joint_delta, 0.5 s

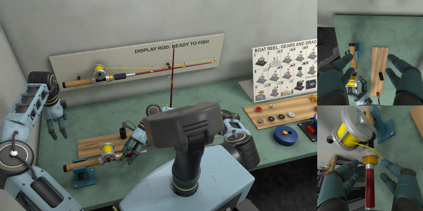R joints 50 39 -63 98 113 -66 76, 408 4 95, -28 80 -53, 68 -23 -69, 49, tips 18 -33 131, 19 32 131, -19 32 131, -19 -32 131. L joints 121 27 -118 68 -61 89 16, 566 189 250, 0 1 -100, 95 -30 0, 75, tips 18 46 131, 19 -45 131, -19 -46 131, -19 46 131. Torso joints 716. Base. Camera -177 228 995, 60 -39 -70, -54 -84 0

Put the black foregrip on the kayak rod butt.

R569532516500486420507499t500499500i500500500m500500500r500500500 L500500500500500500500501t500500500i500499500m500499500r500500500 B500500500
